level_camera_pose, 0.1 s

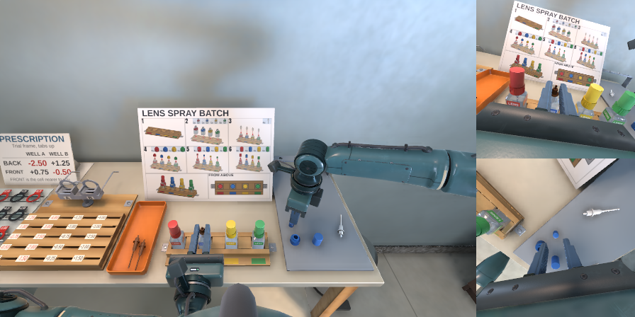R 159 490 344, 3 100 3, 45 -4 89, 30. L -88 467 281, -2 8 100, 100 1 2, 15. Base. Head 0 40. Camera 1362, 0 64 76, 100 0 0
R540622336503600503545496589030 L478617320498508600600501502015 B500500500 E500500

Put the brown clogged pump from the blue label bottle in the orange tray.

R540622342504600505504495600030 L478617320498508600600501502000 E499500
